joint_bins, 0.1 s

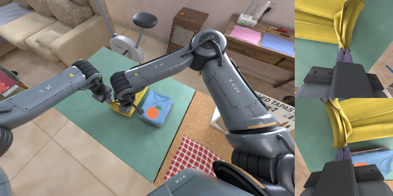R joints 100 16 -105 105 -71 0 141, 446 -20 914, 9 7 -99, 60 -80 0, 6. L joints 105 9 -121 76 -66 23 14, 555 72 913, -4 -1 -100, -60 80 1, 6. Torso joints 377. Camera 214 -28 1488, 38 -20 -90, -46 -89 0

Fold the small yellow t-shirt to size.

128 126 128 126 128 128 127 19 128 131 128 131 128 127 129 18 128
